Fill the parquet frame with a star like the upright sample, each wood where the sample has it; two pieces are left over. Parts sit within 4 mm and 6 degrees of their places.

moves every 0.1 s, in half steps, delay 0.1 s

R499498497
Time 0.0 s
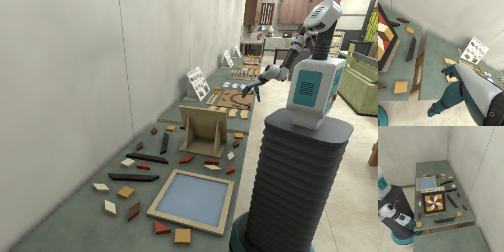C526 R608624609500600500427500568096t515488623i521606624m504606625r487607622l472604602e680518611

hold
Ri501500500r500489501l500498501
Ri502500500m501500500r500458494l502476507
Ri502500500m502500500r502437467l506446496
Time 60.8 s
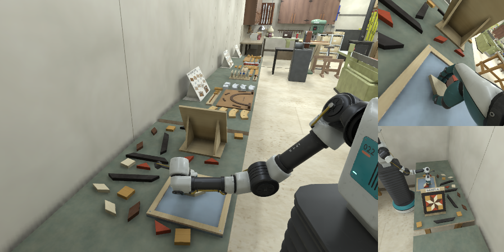C526 R499683453500600500532500595040t515519624i524573626m506574625r490543556l478542551e569632407

Rt500486500i500515500m500514500r500497503l500500503
Rt500489500i500510500m500510500r500498506l500499503
Rr500499504l501498506
hold
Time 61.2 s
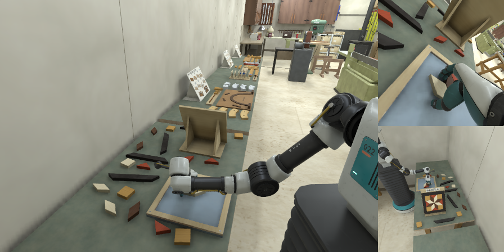C526 R499683453500600500532500595066t515506624i524588626m506587625r490540560l478541554e569632407

Rr500500502l500500503
Rr500500502l500500502
Rr500500502
R501490498r500500502
R503478499r500500502
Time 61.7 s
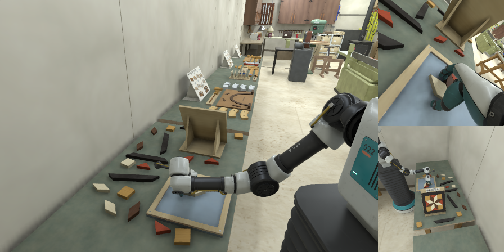C526 R499683453500600500532500595067t515505624i524588626m507588625r490540563l478540559e569632407

R507460500r500500502
R514446499500496500500
R536442502500488500500
R568446507500478500500
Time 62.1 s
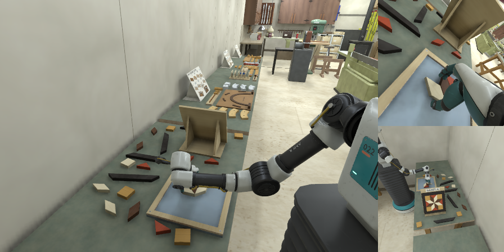C526 R500675453500600500530500595067t515505624i524588626m507588625r490540566l479540559e570632409

R593460511500470500500
R607476512498464499500
R611492512498462499500
R614502511500462500500
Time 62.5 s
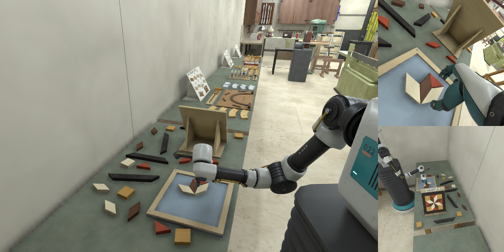C526 R518669456500600500510500600067t515505624i524588626m507588625r490540566l479540559e590638418

R602506509500464500500
R582508507501470498500
R554506504499480497500
R528502500498490499500
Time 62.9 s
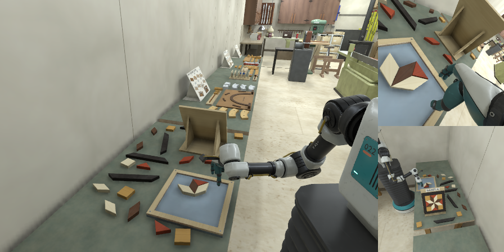C526 R536670458500600500489500599067t515505624i524588626m506588625r490540566l479540559e619634434

R508500498
R501498498
hold
hold
